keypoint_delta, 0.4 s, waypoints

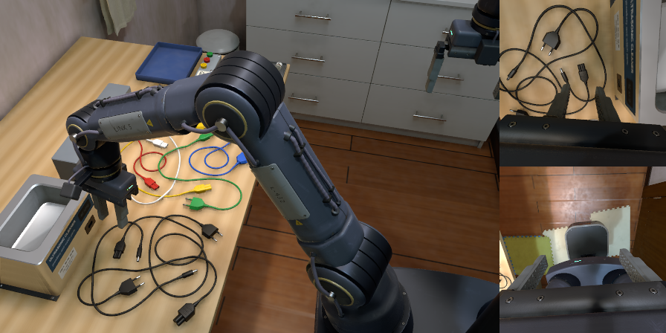R 395 488 663, 0 100 0, 99 0 -16, 110. L -271 713 537, -6 99 -11, -90 0 44, 38. Camera 1712, 0 73 69, 100 0 0

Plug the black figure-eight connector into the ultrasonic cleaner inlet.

R500500500500500500500500500 L491551503504501475515500514
